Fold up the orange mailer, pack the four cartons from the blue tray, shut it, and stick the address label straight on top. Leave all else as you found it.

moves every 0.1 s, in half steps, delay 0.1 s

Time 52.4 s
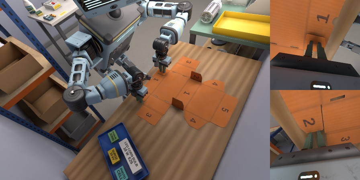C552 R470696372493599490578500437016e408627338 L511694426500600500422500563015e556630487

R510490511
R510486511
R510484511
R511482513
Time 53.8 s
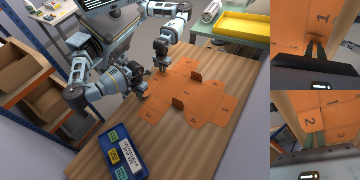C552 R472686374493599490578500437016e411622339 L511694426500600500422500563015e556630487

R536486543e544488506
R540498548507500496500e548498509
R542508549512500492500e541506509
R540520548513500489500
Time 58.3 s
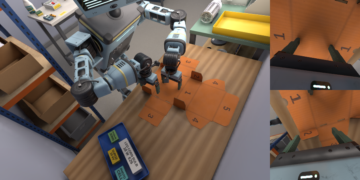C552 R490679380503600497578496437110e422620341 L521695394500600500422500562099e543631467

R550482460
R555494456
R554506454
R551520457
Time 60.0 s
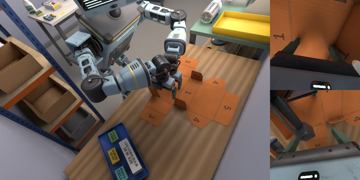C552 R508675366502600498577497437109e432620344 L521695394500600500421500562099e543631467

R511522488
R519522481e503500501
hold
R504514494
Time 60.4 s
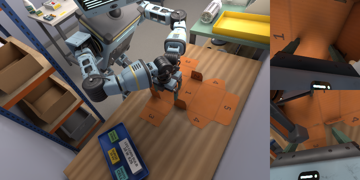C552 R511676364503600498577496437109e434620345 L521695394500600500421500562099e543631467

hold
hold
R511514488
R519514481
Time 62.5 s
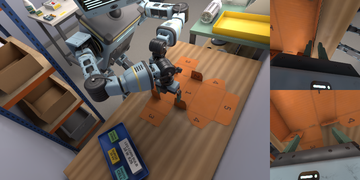C552 R514677360503600498578496437110e437620346 L506685406500600501422500562018e546626471

R540492476512500515500 L502546499e501522502
R532516483512500517500 L499536504501502502490e500520500
R518542490510500511500 L498530505503502503490
R505556496504500505500 L497518503503502503489
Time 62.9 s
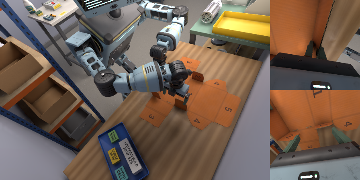C552 R522678356493600507577510437110e448623352 L506692406501600499422502562012e546629471

R500546500501500502500
R501524502 L497506503503500503500
R500510500
hold
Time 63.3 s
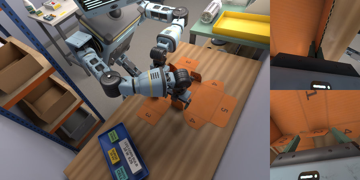C552 R522686356491599508577512437110e449626353 L506693406501600500422501563003e546629471

hold
hold
hold
R492500507 L498512501
R483498512500498500500 L498516501
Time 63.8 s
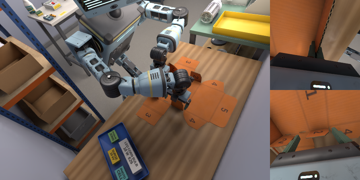C552 R522686356491599508577512437110e449626353 L506693406501600500422501563003e546629471

R481490513 L498518501
R483480512
R479472518e479478488
R472468522
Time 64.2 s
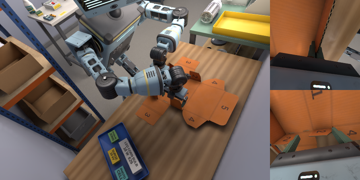C552 R518682359492599507578510438110e444624350 L506693406500600500423500563003e546630471

R465470529
R460474533
R457484534
R457496534504500505483
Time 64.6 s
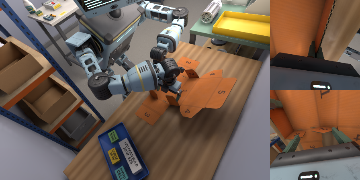C552 R510675365493600506578509438110e437620346 L505693406500600500423500563003e546630471

R463506528
R471514520504500505475
R480520515
R485524512501500504491
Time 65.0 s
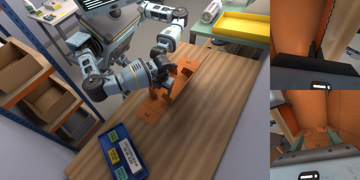C552 R504675370493600506577509437078e433620344 L505693406500600499423500563003e546630471

R487526505494500496500
R489528499489500487491e473500490
R490534497492500490500
R494536496
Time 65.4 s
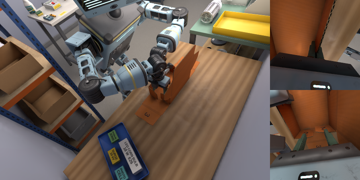C552 R502677371501600500578499438061e430620343 L505693406500600499423501563003e546630471

R498536494
hold
hold
L502518499503498503517
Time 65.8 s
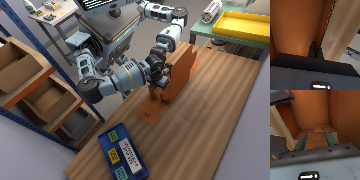C552 R502678371503600498578496438060e428621343 L505693406501600499423501563003e546630471

hold
L503508497503498501500
hold
L505476496
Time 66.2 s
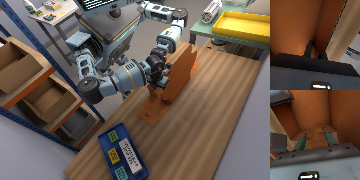C552 R502678371504600498578496438061e428621343 L505695407500600500422500563020e546631471

L505430496
L506400500500498500500e507444508
L513400506500494500500e510440516
L530420519501488502540e519456531
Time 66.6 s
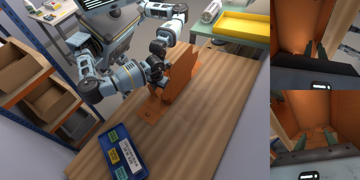C552 R503678371504600498578496438061e428621343 L506678407500600500421500561020e547621472

L553446537501478502500e530468551
L571472552503470501500
L582488561502466499500
L588498567500462500500
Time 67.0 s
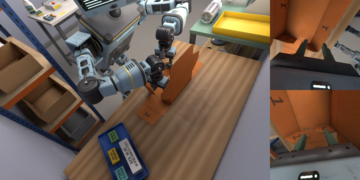C552 R503678371504600498578496438061e428621343 L518670416500600500411499546057e553617482

L589498569500460500500
L587502568502458499525e525498586
L583510564503456497500e518494583
L578516560504450494500
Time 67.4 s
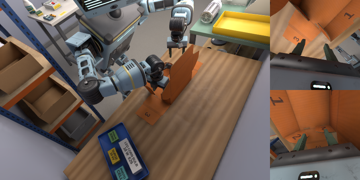C552 R503678371504600498578496438061e428621343 L537670432500600500401500516071e561617502

L573524558504444492500
L571532558505440490500
L573530558505440490500
L570532556505440490500e501504546
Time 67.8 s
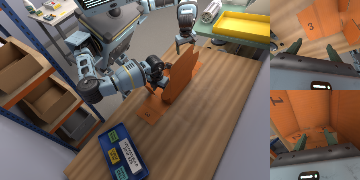C552 R503678371504600498578496438061e428620343 L554675447507600505405508468085e563619520

L570532556505438490500
L570530556505438490500
L570530556505440490500
L555536543506454492500
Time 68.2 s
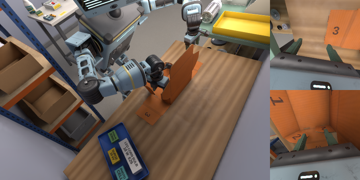C552 R503678371504600498578496438061e428621343 L570682460511599512431516429085e563621530

L529542516502478495500
L512542498
L506538494
L502532495
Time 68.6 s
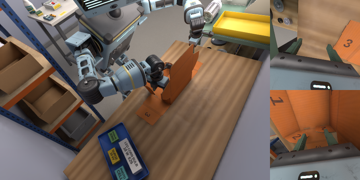C552 R503678371504600498578496438061e428621343 L573689462512598514439518423085e563625530

L501530496e501504496
L501522496
hold
L503508497
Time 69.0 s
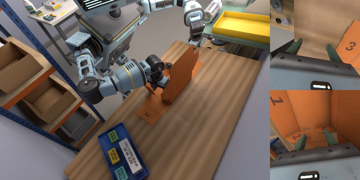C552 R503678371504600498578496438061e428621343 L573694462512598514439518423084e563626530

hold
hold
L501508497502500499500
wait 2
L511506464502508499500
L517504437502514499500
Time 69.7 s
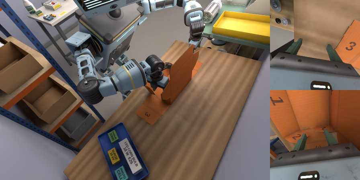C552 R503678371504600498578496438061e428621343 L574694460511598514436518425085e563626527

L510502444
L500504468
L495504485
L495504487
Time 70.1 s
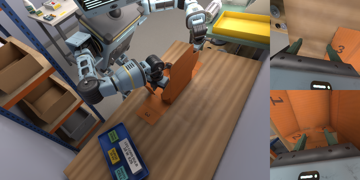C552 R503678371504600498578496438061e428621343 L575693453512598514434519427084e563626521

L495500487
L496498489
L496492489
L494486489
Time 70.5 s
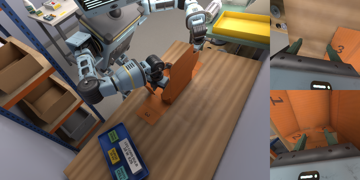C552 R503678371504600498578496437061e428621343 L575693453513598515434520427084e563626520

L494480487
L494478487
L494486487
hold
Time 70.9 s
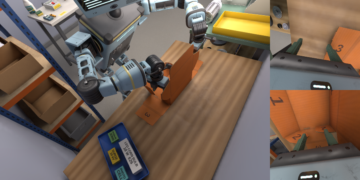C552 R503678370504600498578496437061e428621343 L575689452513598515434520427084e563625520

hold
L506498504
L514486516497502503500
L501452515499504503500e499476528
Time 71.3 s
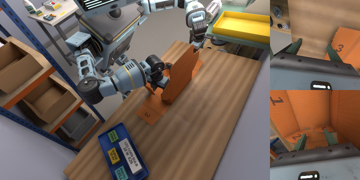C552 R503678370504600498578496437061e428621343 L576688454513598514433519428085e563624522

L477424501498508501525e498462513
L459430486499524503500e498464505
L454452476498540505500
L453474468496552508500
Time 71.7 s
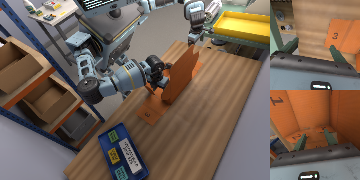C552 R503678370504600498578496437061e428621343 L569674453513599511424517437110e563618524

L452486464496560508500
L448490461496564508500
L448488461496564508500e500496481
L448488461496564506500e499490477
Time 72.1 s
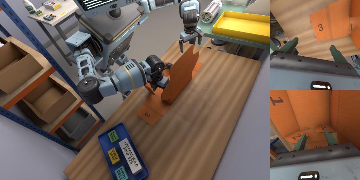C552 R503678370504600498578496437061e428621343 L557670445510600501402510483110e563617520

L450490458496562506500
L445494451497562503500
L439498445498564501500
L434500436501564496500
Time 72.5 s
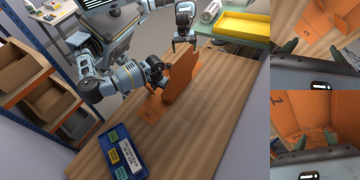C552 R503678370504600498578496437061e428620343 L544668435507600495405508531110e562616511

L434504432502560493500e485494420
L446510442500548494500e484494434
L463516460499534496500
L481514475499520498500
